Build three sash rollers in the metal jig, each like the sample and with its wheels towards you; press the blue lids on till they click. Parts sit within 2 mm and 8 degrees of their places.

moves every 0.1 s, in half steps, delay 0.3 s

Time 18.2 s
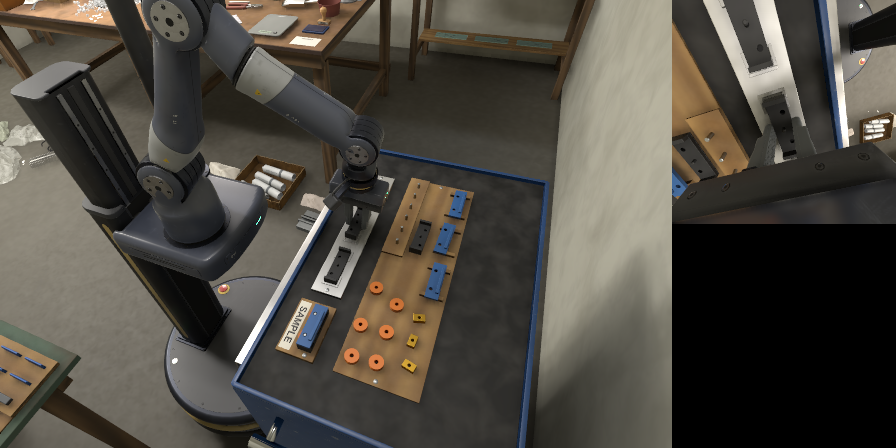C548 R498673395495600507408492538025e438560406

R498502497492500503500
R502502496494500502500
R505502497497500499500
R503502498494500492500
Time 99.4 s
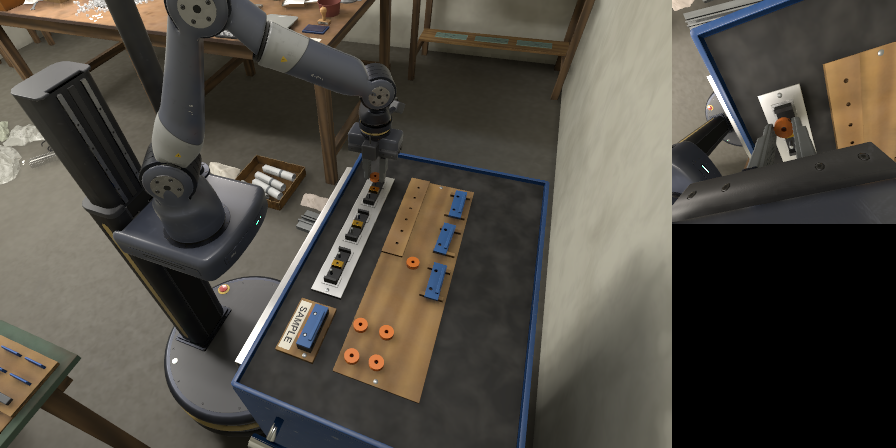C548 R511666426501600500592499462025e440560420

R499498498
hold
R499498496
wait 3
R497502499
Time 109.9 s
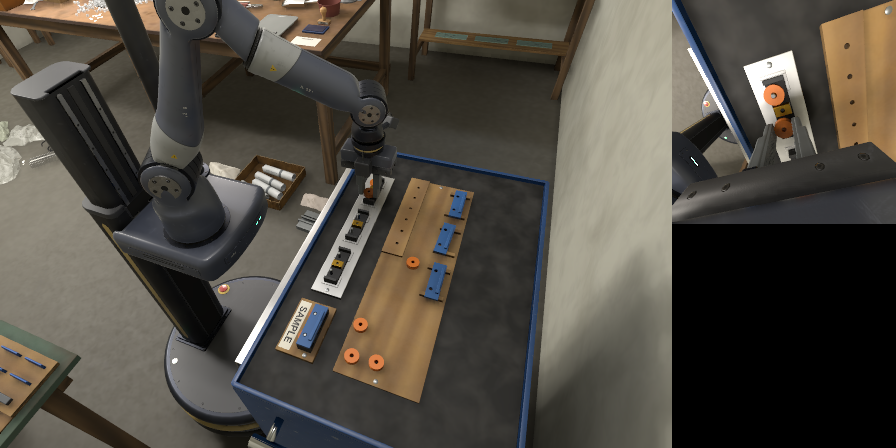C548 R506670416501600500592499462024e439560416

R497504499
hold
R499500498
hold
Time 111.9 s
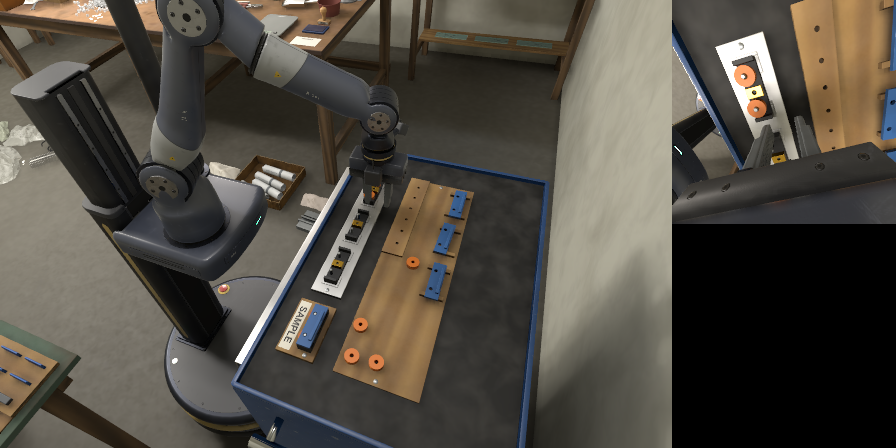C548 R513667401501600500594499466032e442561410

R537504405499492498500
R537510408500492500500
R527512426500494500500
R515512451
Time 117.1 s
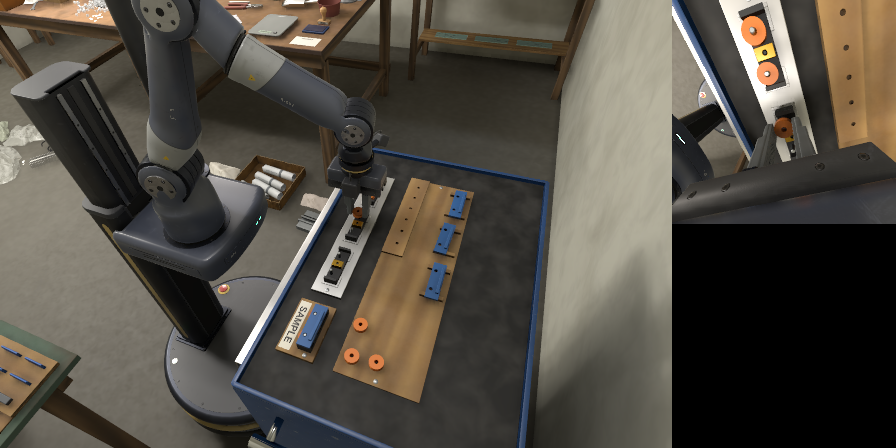C548 R499669400501600500592499462024e434557410

R498508501
R498506501
R499504498
R499502498
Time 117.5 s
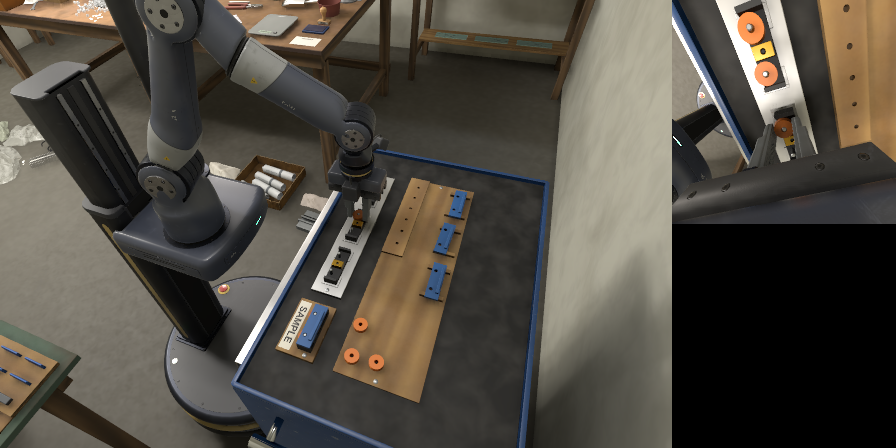C548 R499671400501600500592499462024e435558410

hold
hold
R497500499500500500512
hold
hold
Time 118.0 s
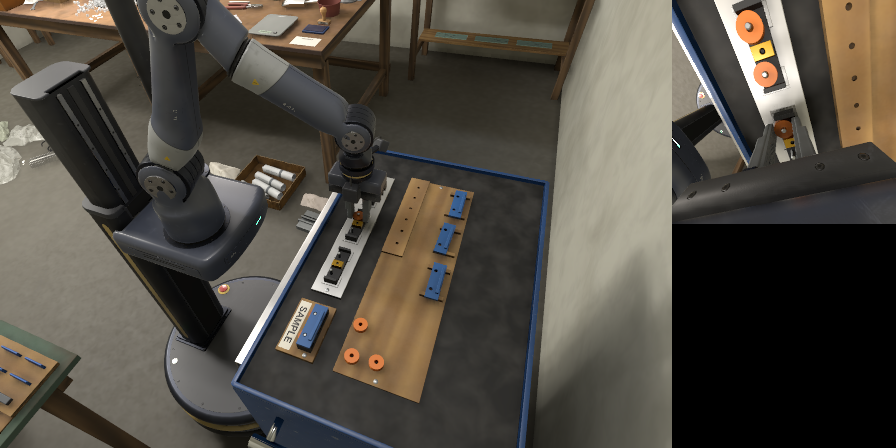C548 R499672400501600500592499462024e435558410

hold
R499488498
R499470498
R498468489
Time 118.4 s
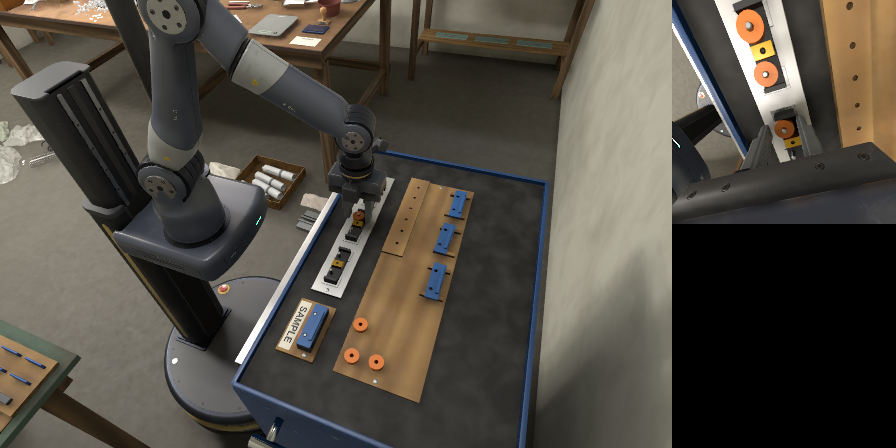C548 R499671400501600500592499462036e435558410

R498484475
R498496443
R496500404
R494500381
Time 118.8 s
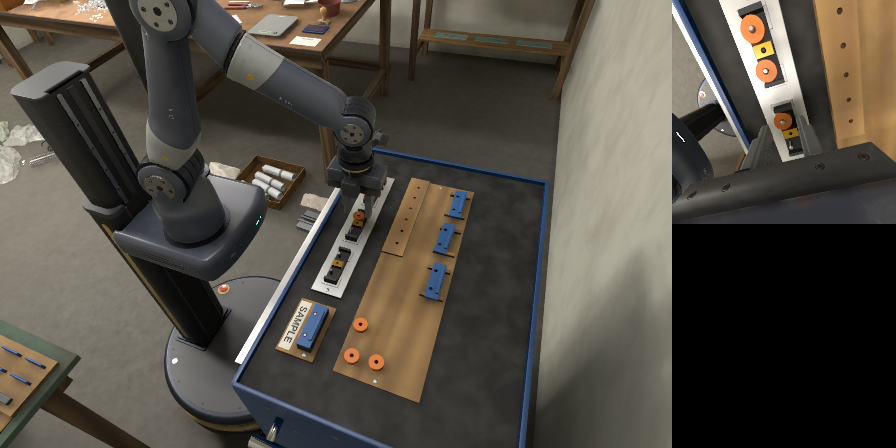C548 R499667397501600500592499462036e432557409

R495498371
R494500369
R492500366
R493502367
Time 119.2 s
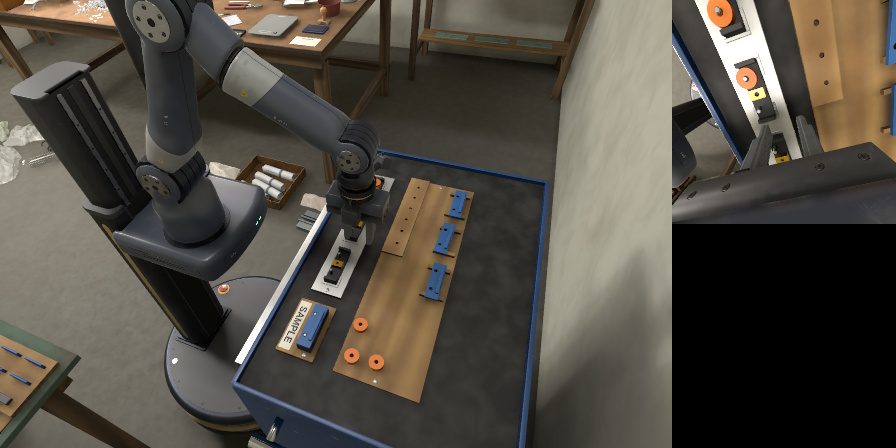C548 R498667370501600500592499462036e435559400

R496508375
R496512394
R496514430
R497510463497500499500
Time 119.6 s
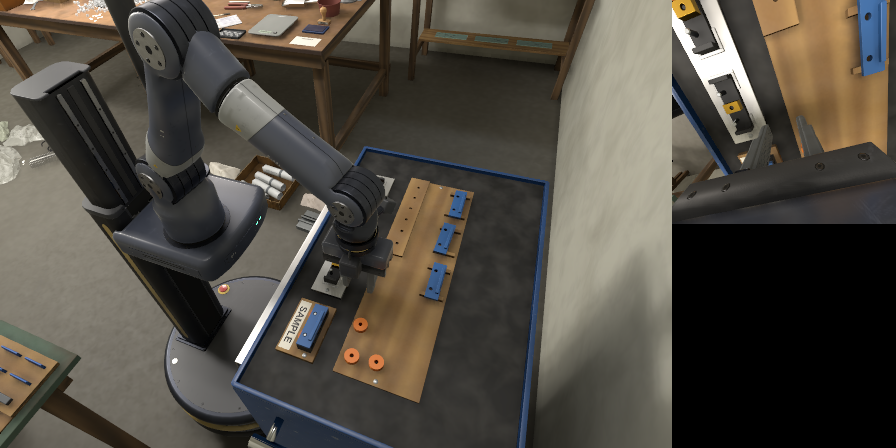C548 R497668345501600500592499462036e439564387

R498504487
hold
hold
hold
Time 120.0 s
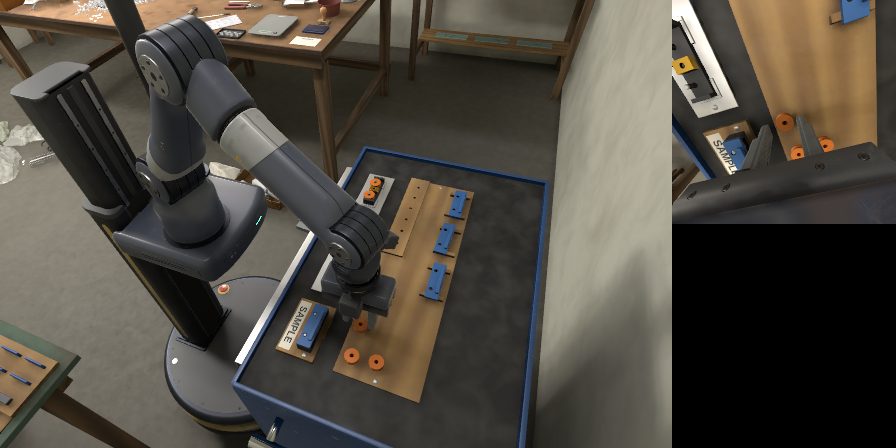C548 R496670334501600499592499462036e441568381

hold
R498510501
R498520501
R498520501
R498514501
R500506500
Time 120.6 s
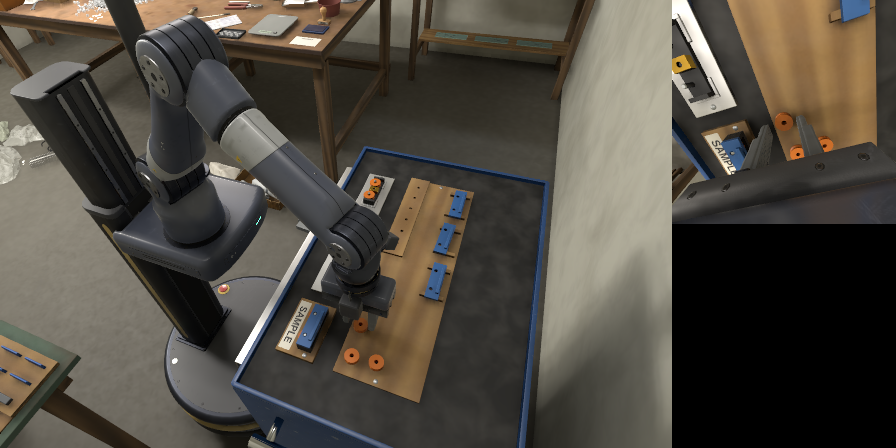C548 R496672334501600499592499462036e441568381

hold
hold
R498500501500500500478
hold
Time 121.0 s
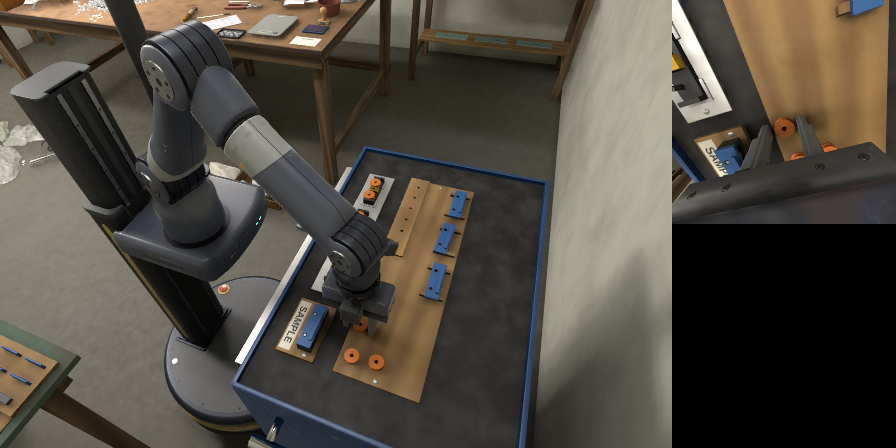C548 R497674334501600499592499462036e442569380

hold
hold
hold
hold
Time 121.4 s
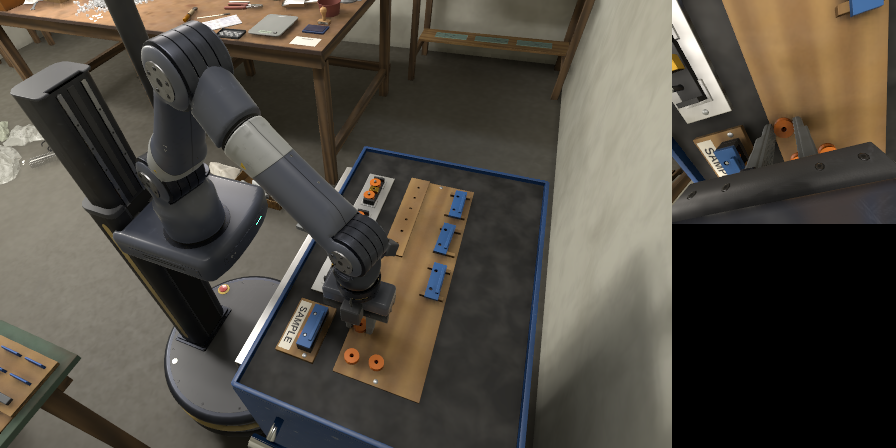C548 R497674334501600499592499462025e442569380

R498478501
R498462504
R497464514
R496476534
R496484565
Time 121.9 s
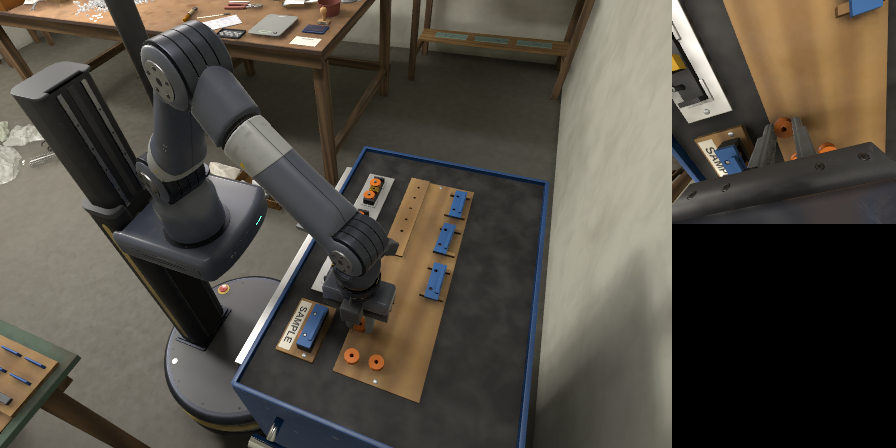C548 R497672334501600499592499462024e441568381

R495490590
R495494607
R493496611
R493498611
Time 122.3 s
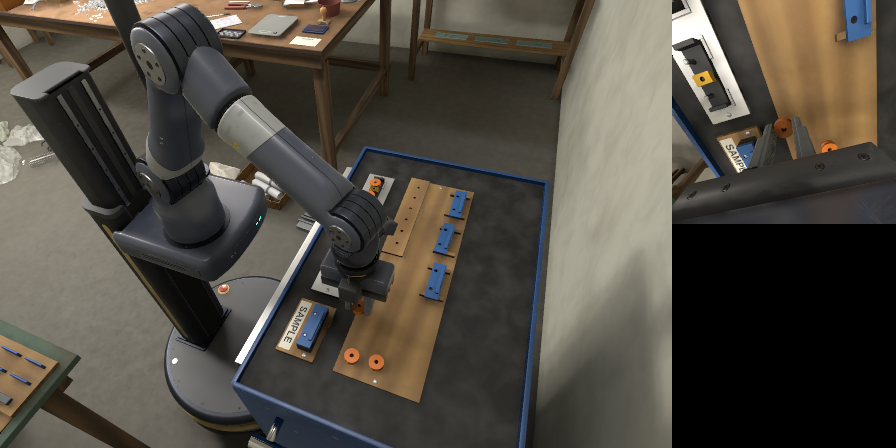C548 R496667345501600499592499462024e437563389

R494500610
R494500605
R495500600
R496498573
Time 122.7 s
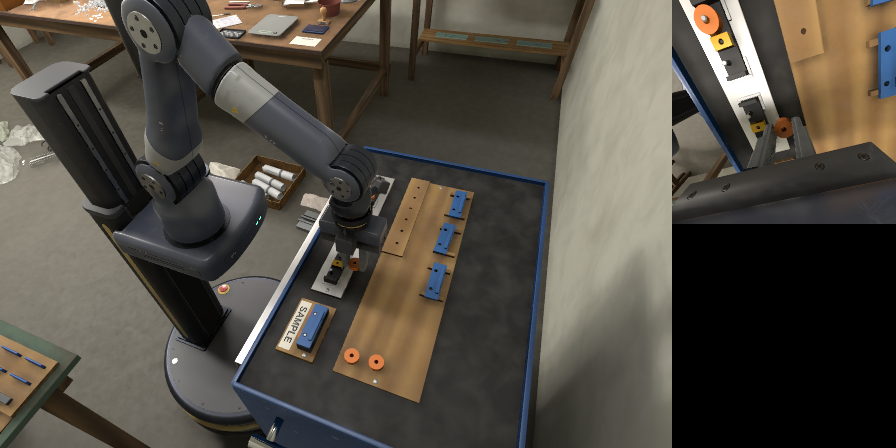C548 R496666369501600498592499462024e433558401

R496498544
R498500518
R499500506
hold
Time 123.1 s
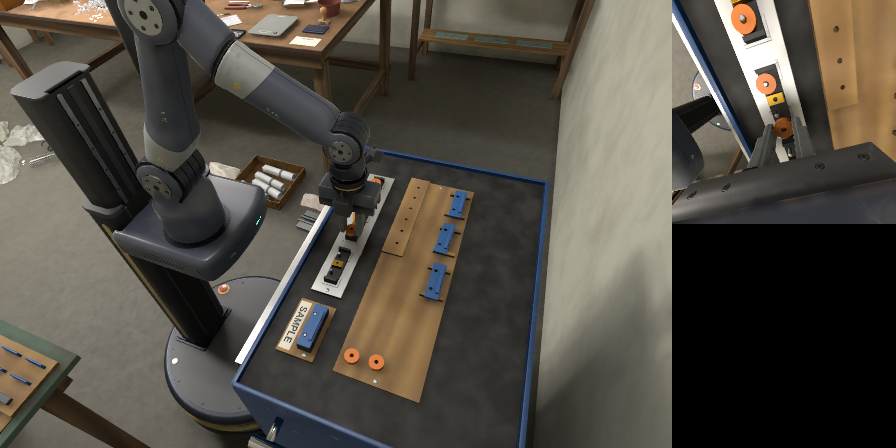C548 R495666388501600499592499462024e430556407

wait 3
R499500498
R501500497
hold
hold
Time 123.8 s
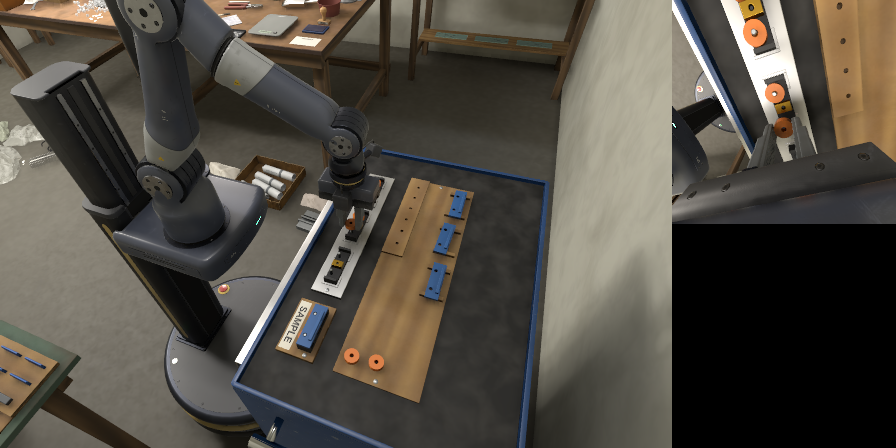C548 R495667389501600499592499462024e430556407

hold
R497502499
R497506499
R497508499
R500510500
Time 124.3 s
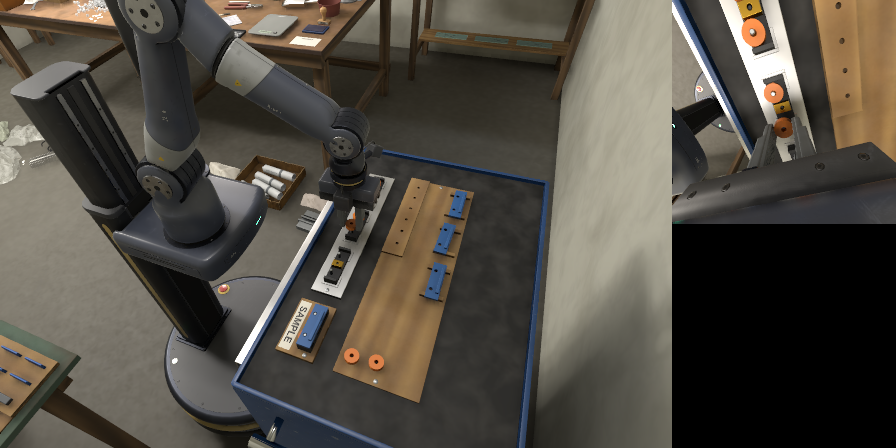C548 R495667389501600499592499462024e430556407

R500510500
R499510498
R497510499
R497508499
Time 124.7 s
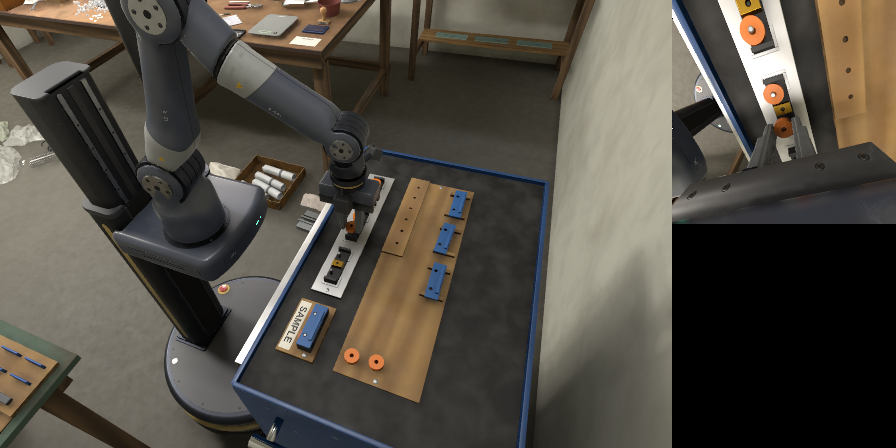C548 R495669389501600499592499462024e432557407

R500508500
R500508500
hold
R497502499
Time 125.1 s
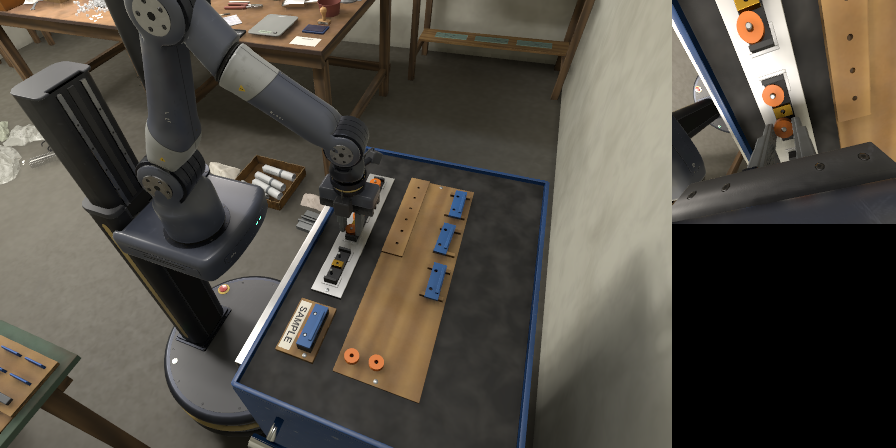C548 R495671389501600499592499462024e433557406

hold
hold
R499500498
hold
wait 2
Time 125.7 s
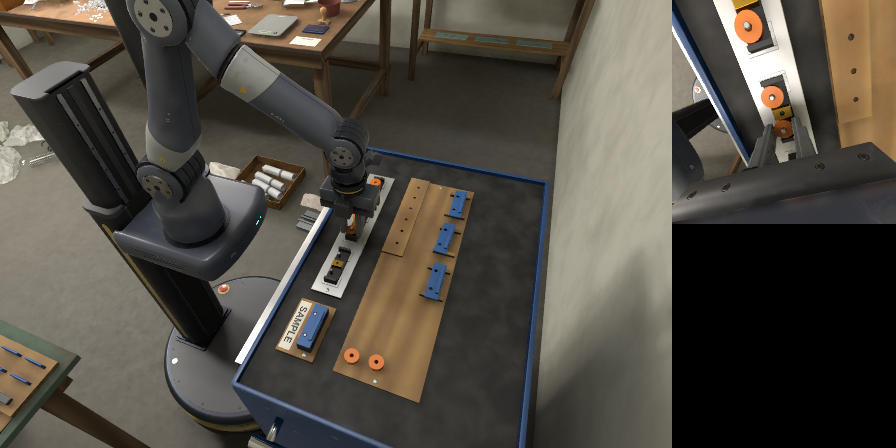C548 R495672389501600499592499462024e433557406

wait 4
R499500498500500500510
R499500498500500500507
hold
R498498501
R498494501
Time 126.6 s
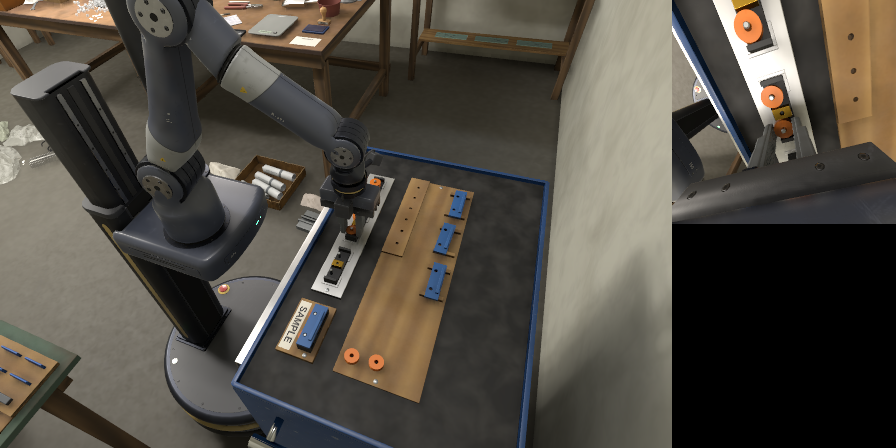C548 R495672389501600499592499462030e433558406

R497478499
R498468497
R500476483
R502492460
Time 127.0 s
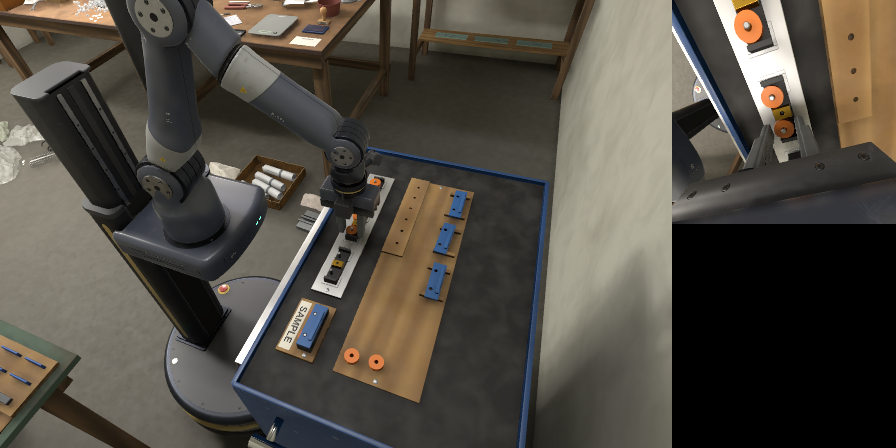C548 R495671389501600499592499462031e432557407

R506498426
R511498398
R511500384
R511500380
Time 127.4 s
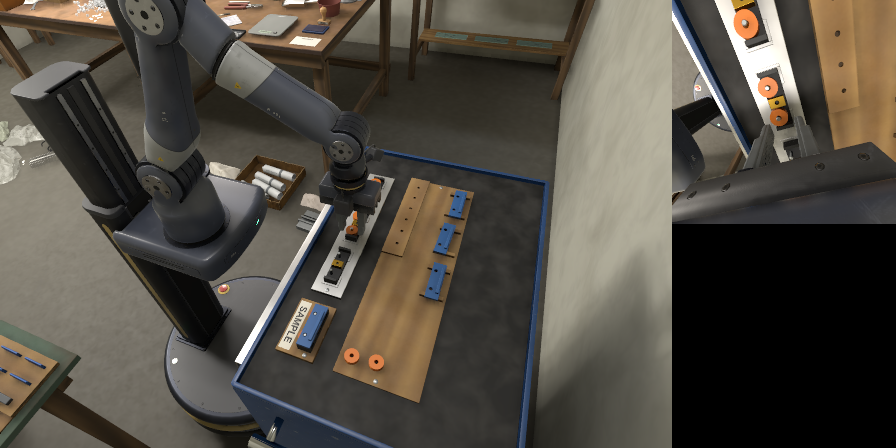C548 R496667383501600499592499462031e432557404

R512500381
R512500381
R512498378
R512500378
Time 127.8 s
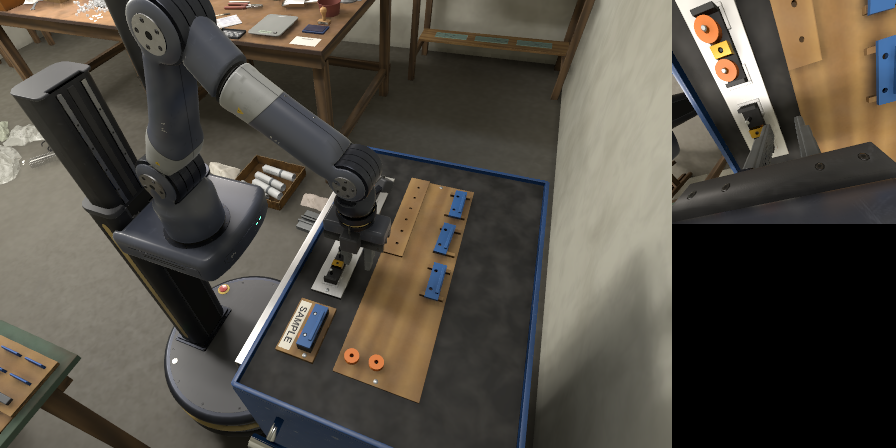C548 R498667358501600500592499462031e438562392

R511506384
R511512394
R508514422
R503512455
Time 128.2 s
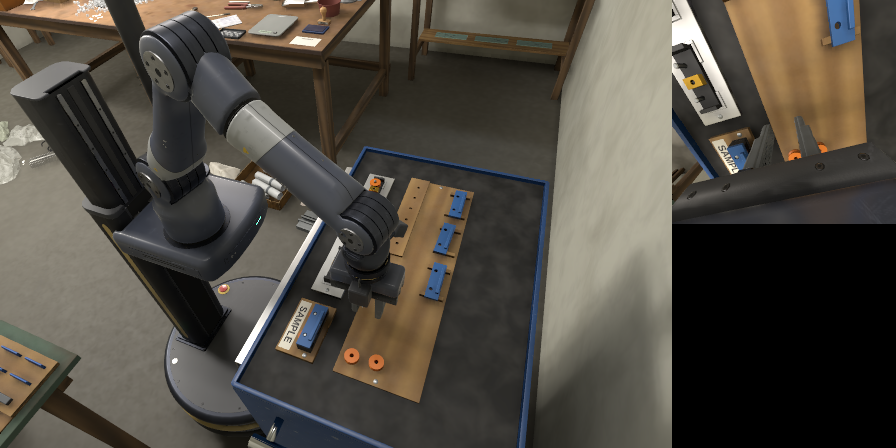C548 R501667331500600500592499462031e444571378

R499504481
hold
hold
hold
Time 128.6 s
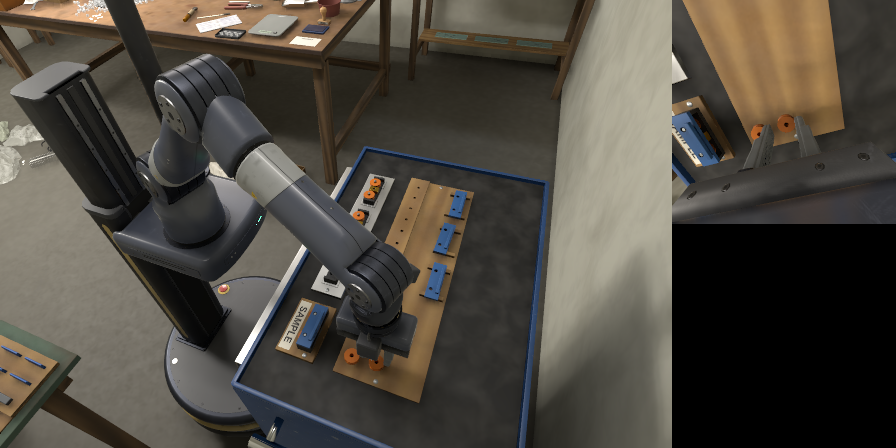C548 R502670316500600499592499462031e446577371

hold
hold
R498498504
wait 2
R498502501
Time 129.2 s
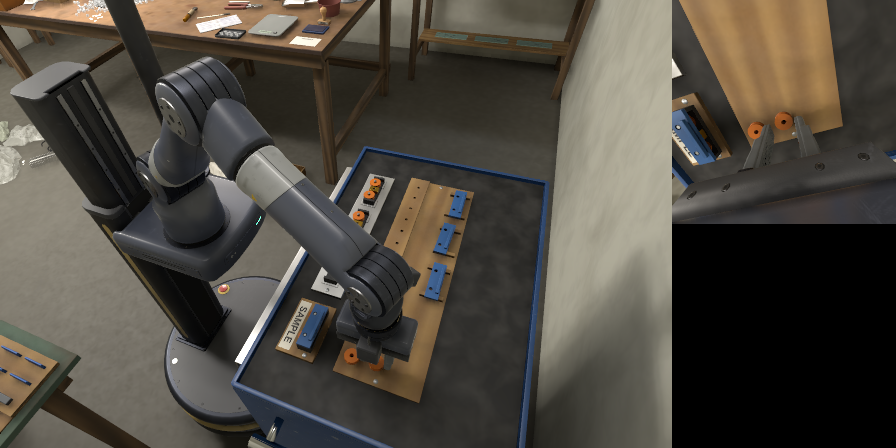C548 R502670316500600499592499462031e446577371

R498510501
R498520501
R498520501
R498514501
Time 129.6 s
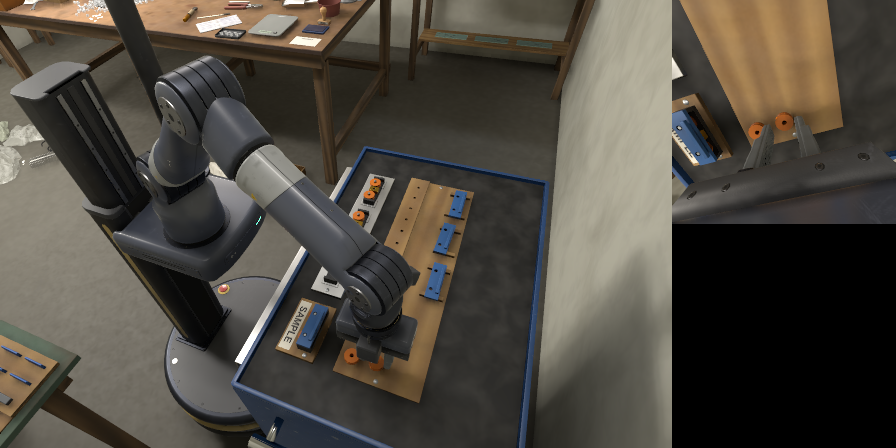C548 R502670317500600499592499462031e446577371

R498506501
hold
hold
R500498500500500500482
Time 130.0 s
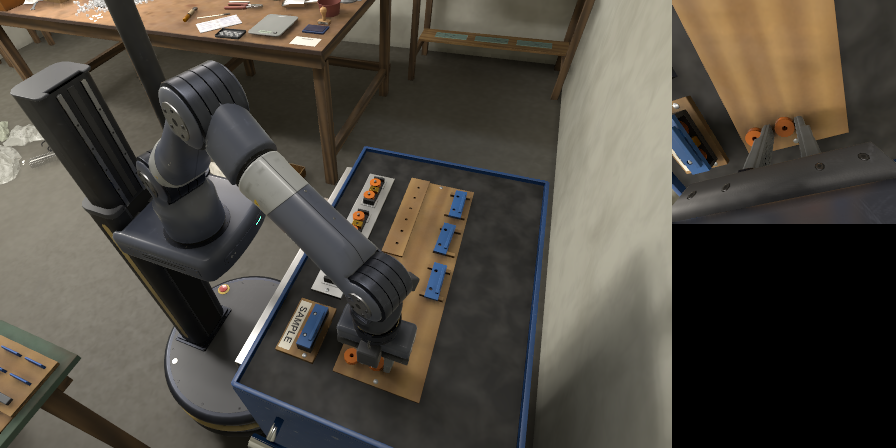C548 R502674317500600499592499462031e447578370

hold
hold
hold
hold
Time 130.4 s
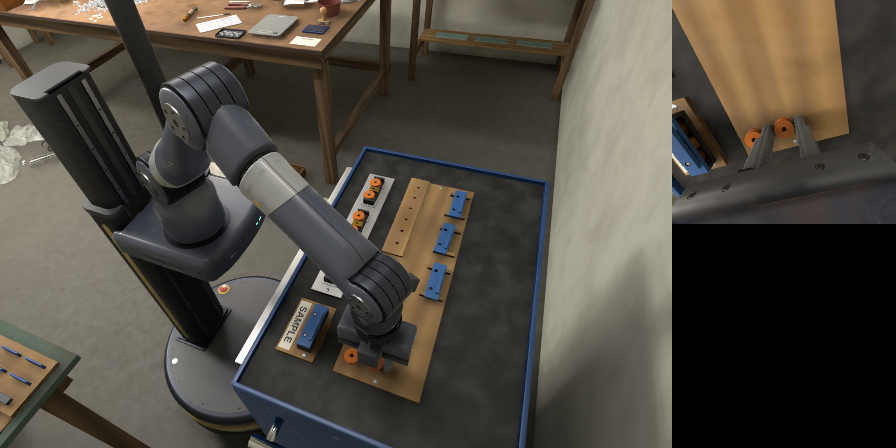C548 R502674317500600499592499462025e447579370

hold
R497480502
R498462504
R494462516
R489476534
R480484567
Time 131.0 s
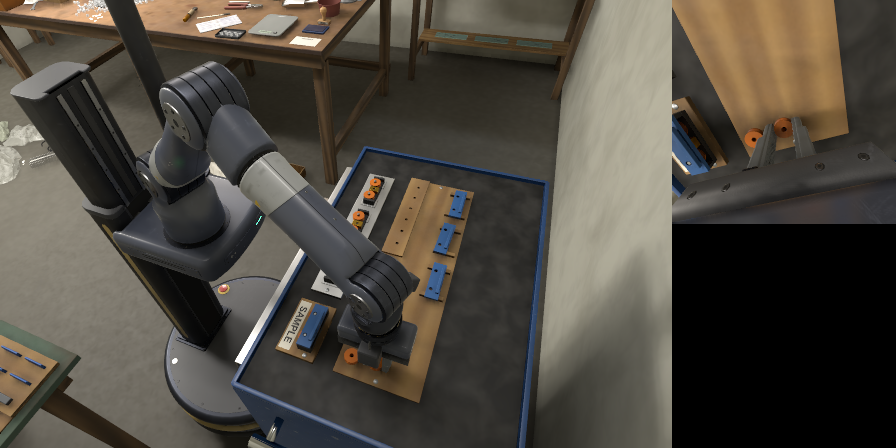C548 R502672317500600499592499462024e446577371

R473488596
R470492609
R468496613
R468498613
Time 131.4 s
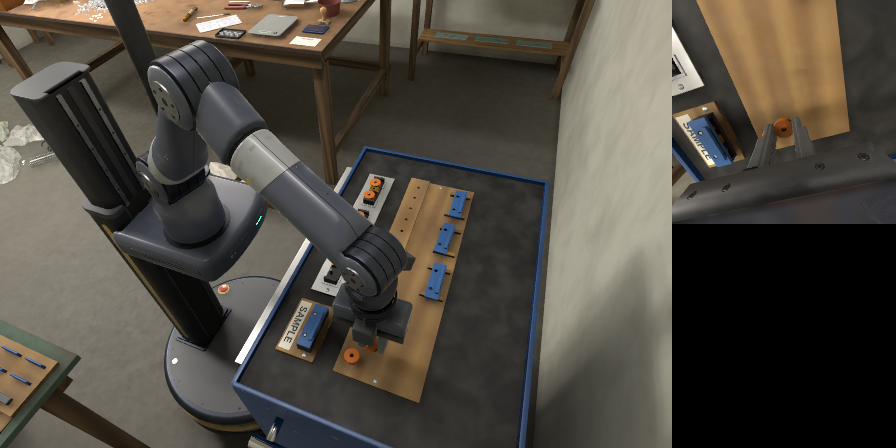C548 R500667327500600499592499462024e442569380

R469500612
R469500612
R471498604
R476498576
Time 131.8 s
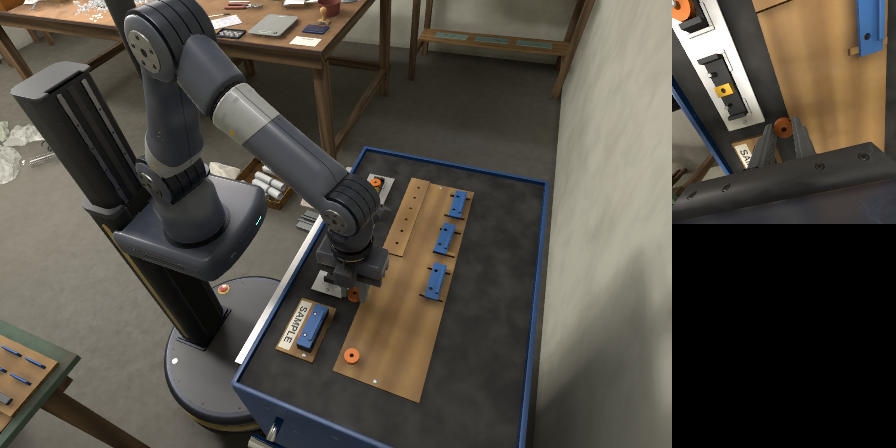C548 R493666355501600499592499462024e434560394

R485500546
R495500521
R499498506502500499500
hold
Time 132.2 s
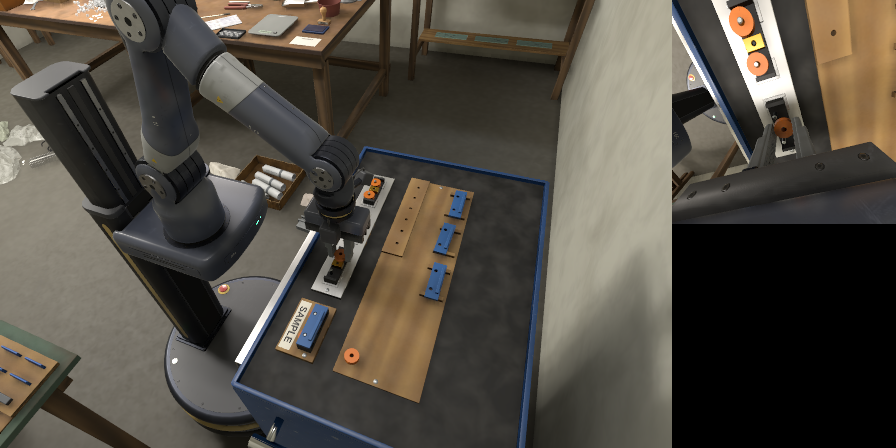C548 R488666372501600499592499462024e427556402

hold
hold
hold
R499500498
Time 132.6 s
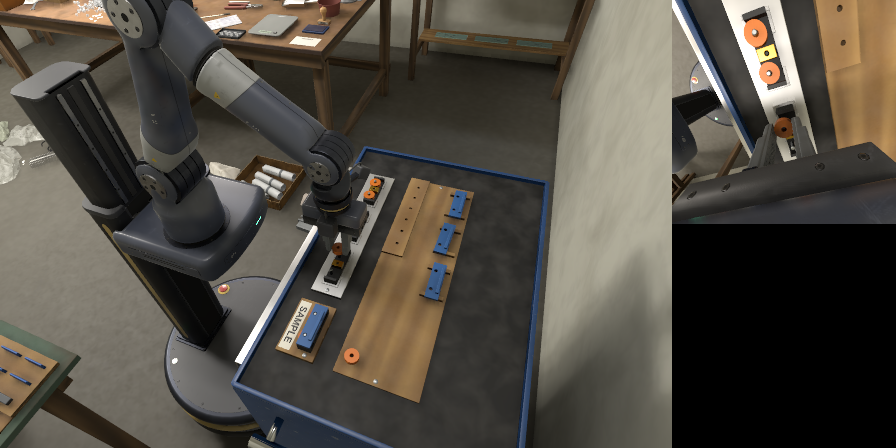C548 R488666373501600499592499462024e427556402

hold
R499500498
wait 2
R499502498
R499506498
R498510501
R498510501
R500510500
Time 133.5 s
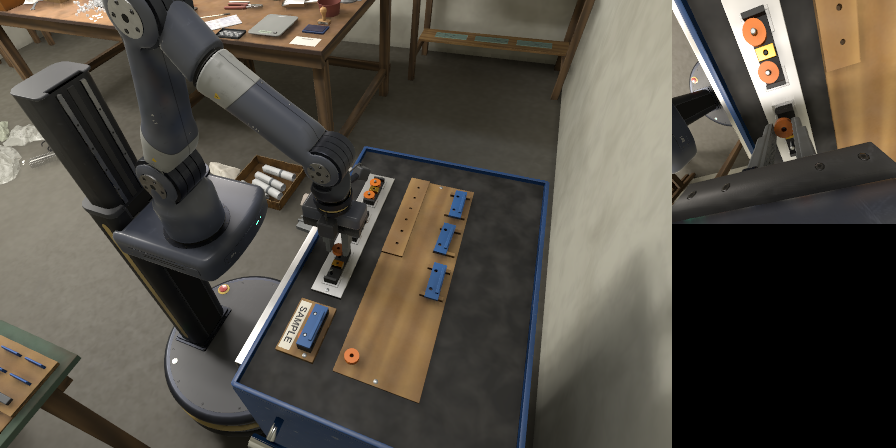C548 R488667373501600499592499462024e428556402

R499510498
R497508499
R497508499
R498508501
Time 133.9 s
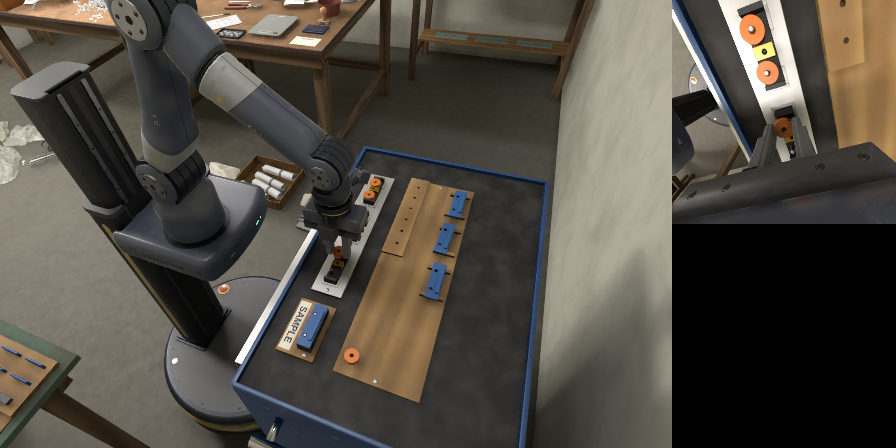C548 R488669373501600499592499462024e429557401

R500508500
R500506500
hold
R497500499
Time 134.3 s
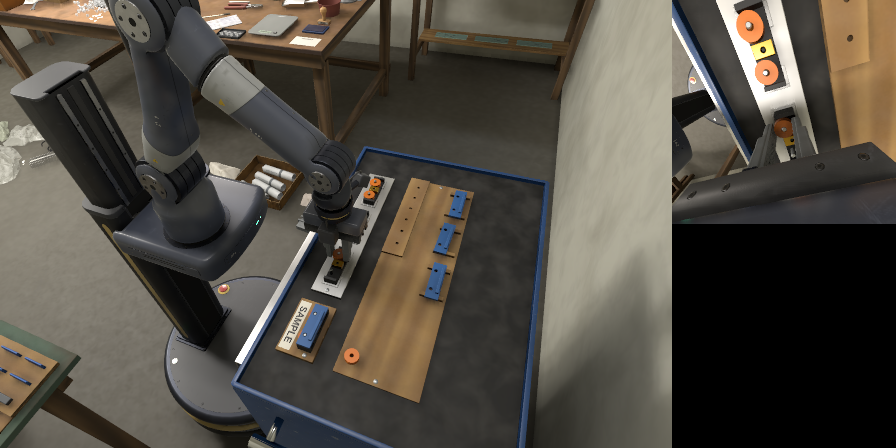C548 R488671373501600499592499462024e430557401

hold
hold
R500500500
hold
hold
R497500499500500500512
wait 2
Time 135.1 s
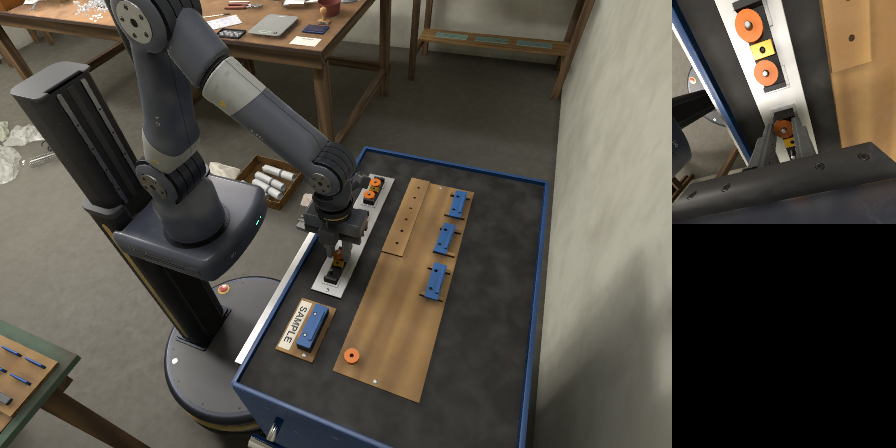C548 R488672373501600499592499462024e430557401

R500498500
R500490500
R500472500
R498466494
